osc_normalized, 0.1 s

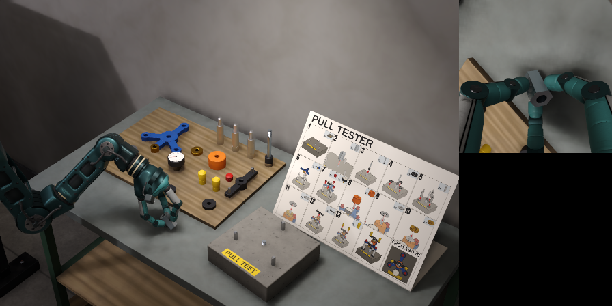R 340 -350 35, 3 -35 -94, -9 93 -35, 21, tips 0 -17 150, 18 10 151, -16 9 151. Base. Camera -759 -1131 1271, 70 38 -61, 47 -88 -1

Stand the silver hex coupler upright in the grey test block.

[0.003, -0.015, 0.007, 0.131, 0.010, 0.000, 0.91, 0.000, 0.000, 0.000, 0.000, 0.000, 0.000, 0.000, 0.000, 0.000, 0.000, 0.000, 0.000]
